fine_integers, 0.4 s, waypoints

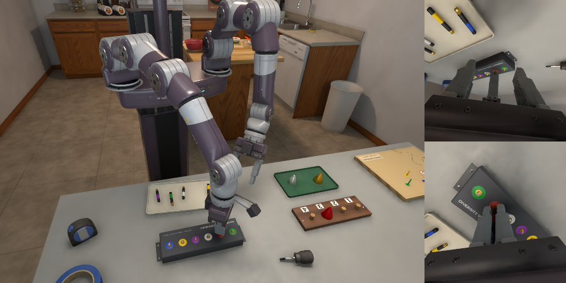R 584 -57 62, 1 0 -100, 68 -73 1, 9. L 477 77 122, 32 -45 -83, 85 53 4, 64. Camera 955 -296 672, -72 39 -57, 45 89 3
58414,-5726,6221,29213,11528,176,908,47675,7683,12246,12681,22550,-3345,6360

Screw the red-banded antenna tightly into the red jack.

58453,-5696,6505,29273,11374,167,2592,47651,7667,12266,12682,22548,-3344,6360
